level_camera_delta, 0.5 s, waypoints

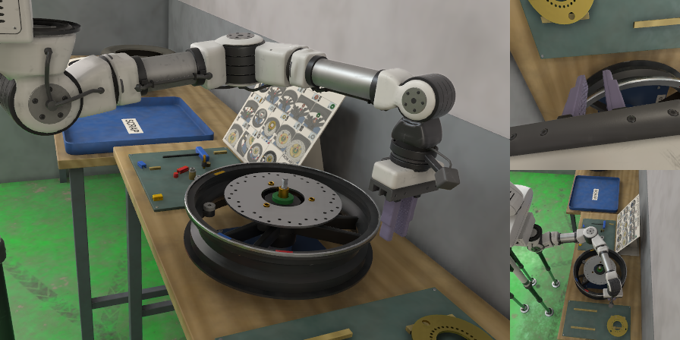R 262 389 692, -1 100 0, -85 -1 -52, 23. Base. Camera 541, 3 40 92, 100 -8 0

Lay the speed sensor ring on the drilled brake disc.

R594551413499491499500 B500500500
